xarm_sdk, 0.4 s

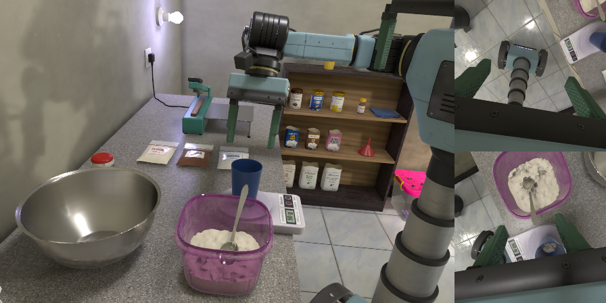R 535 -222 1151, 32 22 -92, 54 -84 -1, 70. L 422 3 1321, 0 0 -100, 0 -100 0, 110. Camera 968 198 1405, -60 -68 -43, -76 64 5
right.set_servo_cartesian([535.3, -222.3, 1150.8, -179.7, -22.8, 32.9])
right.set_gripper_position(542)
left.set_servo_cartesian([421.5, 2.6, 1320.6, 180.0, 0.0, 0.0])
left.set_gripper_position(850)

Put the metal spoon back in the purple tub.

right.set_servo_cartesian([534.4, -222.9, 1154.7, -179.5, -22.6, 32.8])
left.set_servo_cartesian([421.8, 2.6, 1320.6, 180.0, 0.0, 0.0])
